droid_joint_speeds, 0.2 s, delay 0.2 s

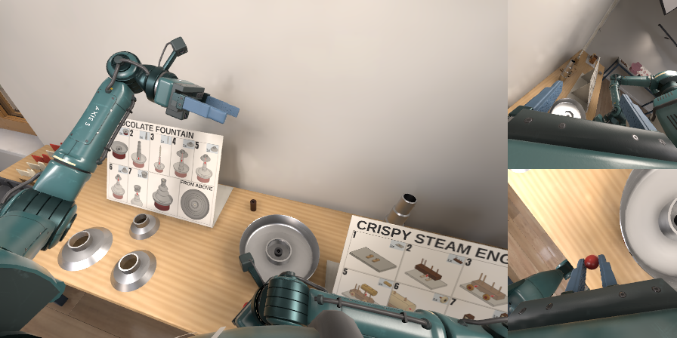R joints 44 14 -92 109 33 -73 -147, 280 87 857, 15 34 -93, 90 -44 -1, 24. L joints 44 41 -14 88 -62 89 -31, 493 198 1210, 3 -96 -28, -91 -14 40, 105. Torso joints 496. Base. Head 17 41. Camera 109 25 1431, 72 22 -66, 29 -96 0

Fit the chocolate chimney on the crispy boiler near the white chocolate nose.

[0.32, 0.03, 0.49, 0.18, 0.44, -0.52, 0.32, 0.83, 0.21, -0.03, -0.59, 0.03, -0.77, -0.29, 0.83, 0.53, 0.002, 0.000, 0.000, 0.00, 0.00, 0.00]
